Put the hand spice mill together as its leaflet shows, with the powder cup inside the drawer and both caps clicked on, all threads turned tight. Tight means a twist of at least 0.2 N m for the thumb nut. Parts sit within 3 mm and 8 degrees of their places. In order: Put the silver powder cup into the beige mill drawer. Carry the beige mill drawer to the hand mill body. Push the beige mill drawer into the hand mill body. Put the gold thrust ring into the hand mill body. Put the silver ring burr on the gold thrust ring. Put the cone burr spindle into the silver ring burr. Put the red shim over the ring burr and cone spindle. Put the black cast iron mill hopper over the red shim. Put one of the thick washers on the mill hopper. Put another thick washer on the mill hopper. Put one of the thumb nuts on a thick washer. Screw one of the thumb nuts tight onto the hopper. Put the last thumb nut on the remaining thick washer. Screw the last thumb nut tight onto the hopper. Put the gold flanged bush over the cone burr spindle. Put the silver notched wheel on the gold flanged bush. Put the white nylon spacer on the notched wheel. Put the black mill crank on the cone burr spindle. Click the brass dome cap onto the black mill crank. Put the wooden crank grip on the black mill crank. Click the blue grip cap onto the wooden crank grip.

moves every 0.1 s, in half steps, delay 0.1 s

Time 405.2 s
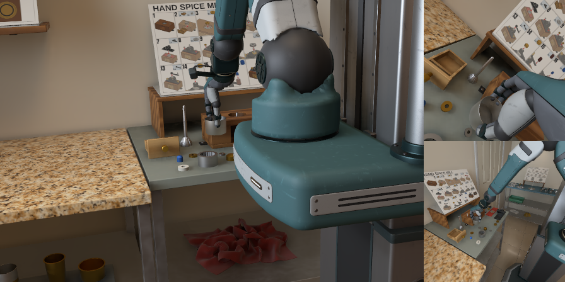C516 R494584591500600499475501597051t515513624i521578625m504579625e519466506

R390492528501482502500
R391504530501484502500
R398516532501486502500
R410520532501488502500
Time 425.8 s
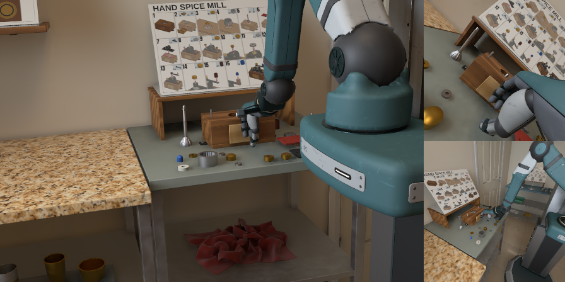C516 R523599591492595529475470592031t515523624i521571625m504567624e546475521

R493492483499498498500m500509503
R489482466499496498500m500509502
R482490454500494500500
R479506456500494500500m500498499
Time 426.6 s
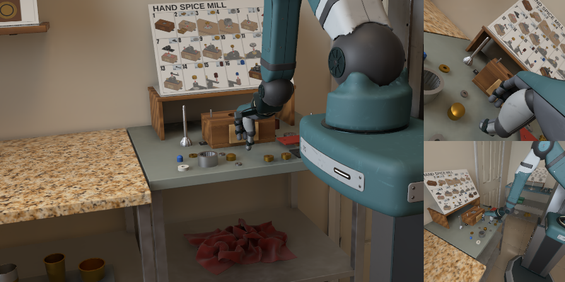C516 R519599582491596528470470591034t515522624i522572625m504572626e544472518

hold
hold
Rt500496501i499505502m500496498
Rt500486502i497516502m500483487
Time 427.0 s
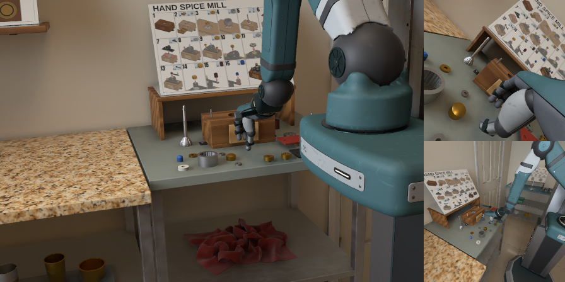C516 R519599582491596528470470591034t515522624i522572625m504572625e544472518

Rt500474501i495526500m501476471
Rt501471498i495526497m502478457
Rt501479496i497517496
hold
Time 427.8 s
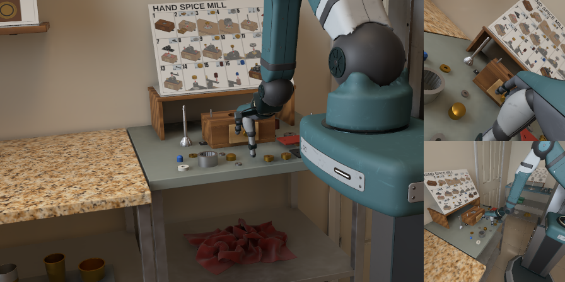C516 R519599582491596528470470591069t515488623i516601625m506543575e544472518

hold
R496498501t500502501i499500500
R476492497498494497500t500516501i499489500
R452486494497488495500t500517499
R432480494495482493500i500491496
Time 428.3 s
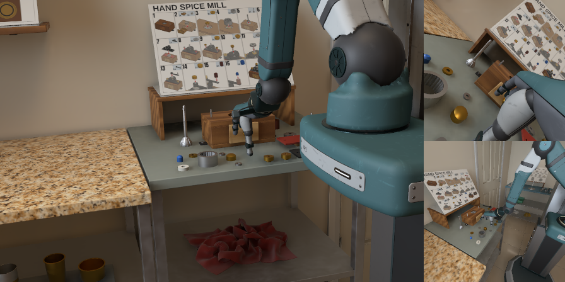C516 R514597581491596526466472590052t515501624i515591626m506543574e542471516

R421478495494480492500t500509493i500490487
R414480492493478490500t500511486i501489483
R413486490494478492500t500510486i501490487
R411492492494478492500t501510490i501491494
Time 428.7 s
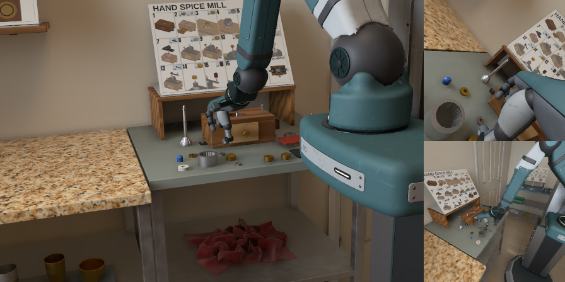C516 R498593580494598521451479584031t516514611i516577609m506543574e536469511

R411500492494480492500t500502498i499500500
R410504490494480492500t500508497i501492497m500500498
R412506489494480492500t501505498i501497499m500501500
R412508489496480491500t501503498m500500501
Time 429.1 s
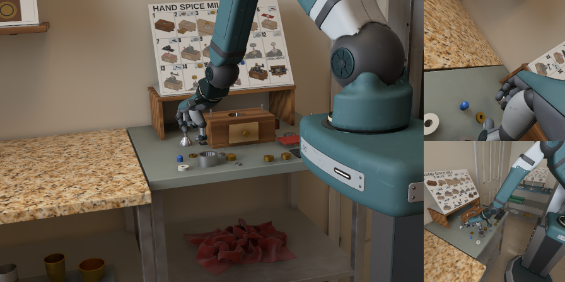C516 R482594579497599517439485578021t516521607i517571607m506543573e530471510

R413508490496480491500
R412508489496480491500t500503499i501494498m500500499
R412508489496480491500t500501500i499500500m501500500
R413508490496482491500t500502500i500496499m500500499
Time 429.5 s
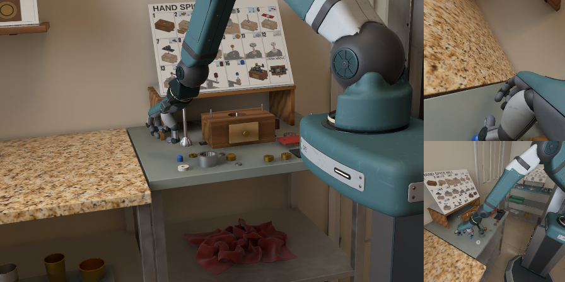C516 R462596576503599513426493567016t517524605i518567606m506543573e520477510

R418506491497484492500t500499501i499503501m500500501
R433506491498486494500
R451504493499490496500
R465502495498494497500
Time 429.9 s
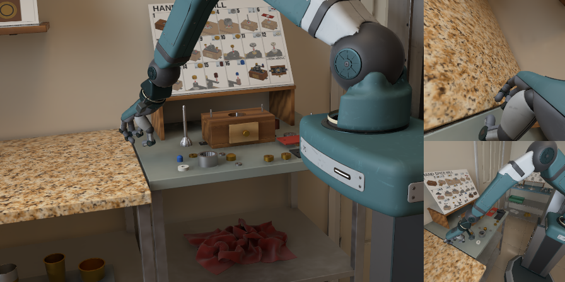C516 R449597575507599512420498559018t517524606i517570607m506543574e515482510

R472502495499494498500
hold
R496500498
R499500498
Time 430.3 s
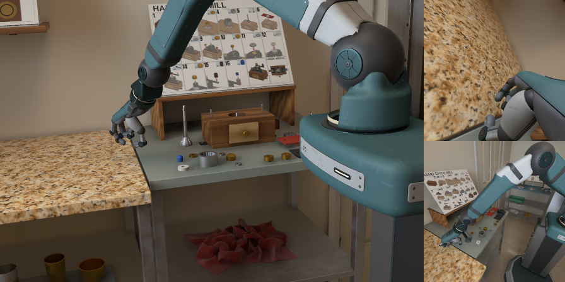C516 R444598575508599511418500557018t517524606i517570607m506543574e512485510

hold
hold
hold
B496500500
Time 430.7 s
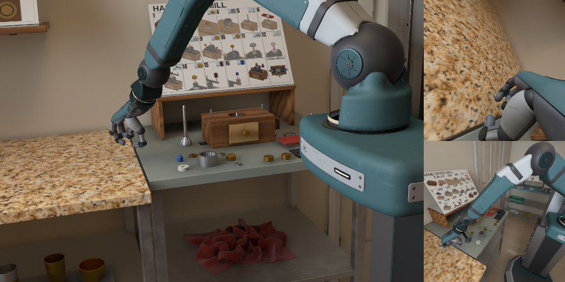C516 R444598574508599511418500557018t517524606i517570607m506543574e512485510

B485500500
B470500500
B456500500
B447500500
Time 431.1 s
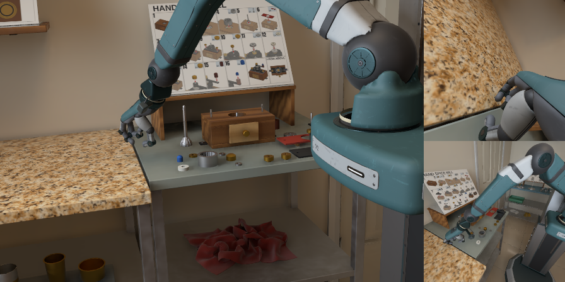C516 R455598578508599511418500557018t517524606i517570607m506543574e523485513

B442500500
B443500499
B449500499
B459500499
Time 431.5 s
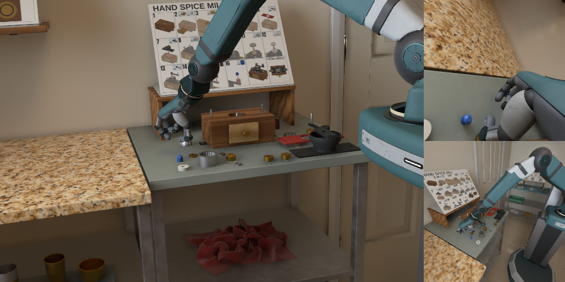C516 R479598584507599511418500557018t517524606i517570607m506543574e545485519

B474500500
B489500500
hold
hold
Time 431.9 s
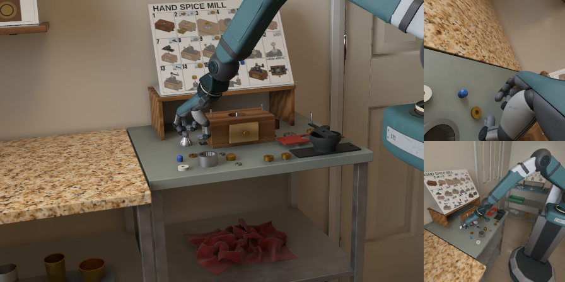C516 R485598586508599511418500557018t517524606i517570607m506543574e552485521

hold
hold
hold
R500504500
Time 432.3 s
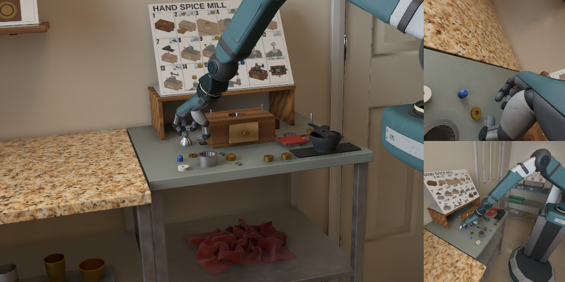C516 R485598586508599511418500557018t517524606i517570607m506543574e552485521

R500518500498504501500
R501534502497506502500
R500544503495508503500
R500546503495508503500
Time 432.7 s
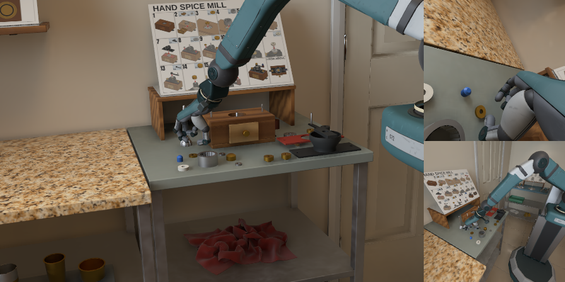C516 R485604586507599509420500560018t517524606i517570607m506543574e551489523

R501536502
R500524500498502501500
R500512500
hold
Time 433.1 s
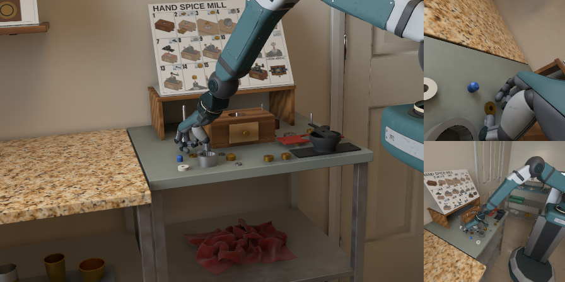C516 R485610586506600507422500562018t517524606i517570607m506543574e549493524

hold
R502500499
Rt501505500i501495500
hold
hold
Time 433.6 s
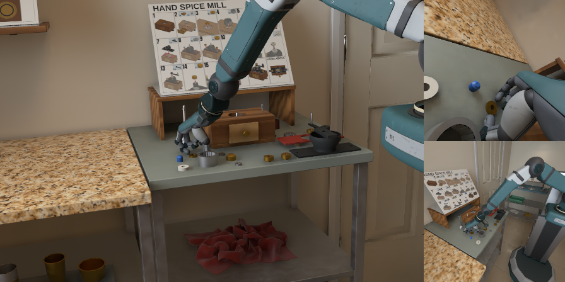C516 R485610586506600507422500562017t517524606i517569607m506543574e549493524

Rt500502500i500495500
hold
Rt500502500i500496500
Rt500503500
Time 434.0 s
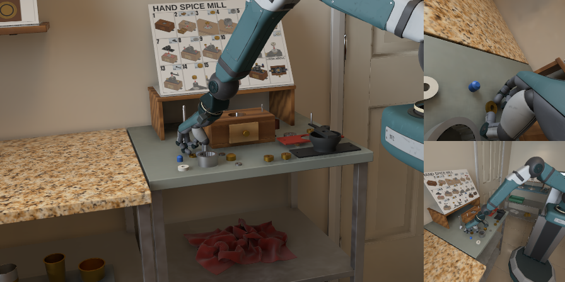C516 R485610586506600507422500562009t518529607i518563608m506543574e549493524

R500502500t500499500i500499500
R500504500t500501499i501497499m500500498
R500506500t500501498m500500497
R500506500t500503499i500496499m500500497
